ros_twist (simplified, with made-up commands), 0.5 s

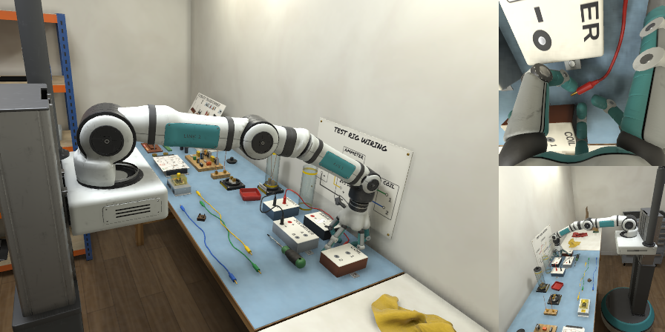R 772 -108 9, -4 7 -100, 46 -88 -8, 32, tips 0 -24 132, 110 -37 131, 14 19 132, -14 19 132, -113 -38 129. Base. Camera -40 -802 665, 47 80 -36, 87 -49 7

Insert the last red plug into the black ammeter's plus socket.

twist: {linear: {x: 0.001, y: 0.001, z: -0.019}, angular: {x: 0.00, y: 0.00, z: 0.00}}
gripper: {position: 0.033}
thumb: {thumb_x: 0.000, thumb_y: 0.000, thumb_z: 0.000}
index: {index_x: 0.008, index_y: 0.000, index_z: -0.007}
middle: {middle_x: 0.000, middle_y: 0.000, middle_z: 0.000}
ring: {ring_x: 0.002, ring_y: 0.000, ring_z: 0.002}
little: {little_x: 0.000, little_y: 0.003, little_z: 0.000}
cmd_vel: {linear: {x: 0.000, y: 0.000}, angular: {z: 0.000}}
